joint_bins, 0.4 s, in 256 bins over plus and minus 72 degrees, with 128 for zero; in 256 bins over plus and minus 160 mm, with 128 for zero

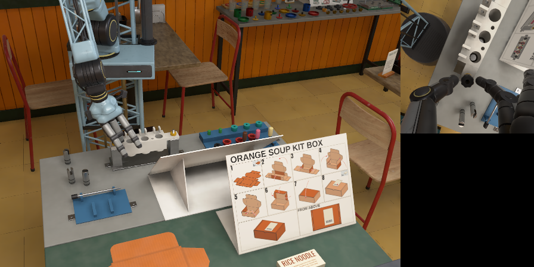R joints 16 28 23 127 0 33 -31, 534 81 932, -12 18 -98, 81 59 0, 37, tips 0 -31 176, 30 121 160, 0 29 178, -30 122 159. Torso joints 526. Base. Camera 1815 248 1786, -83 10 -55, 9 99 3

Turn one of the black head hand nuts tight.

109 122 116 134 106 117 156 63 128 128 128 128 128 128 128 128 128 128 129 127 128 128 128 128
